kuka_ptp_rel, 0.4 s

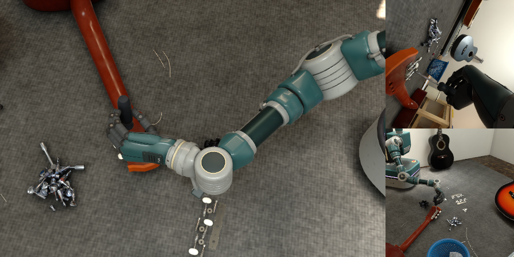R joints 29 27 -23 65 133 73 -173, 602 -492 161, -23 -95 -21, 97 -23 0, 19, tips 4 29 123, 21 61 125, 4 63 126, -12 64 123, -27 63 109. Torso joints 9. Camera 823 -87 1004, -34 -33 -88, -80 60 8

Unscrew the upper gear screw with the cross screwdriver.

PTP_REL {A1 16.86, A2 -9.18, A3 0.92, A4 -30.02, A5 -4.97, A6 7.32, A7 6.65}
GRIP(3.8)
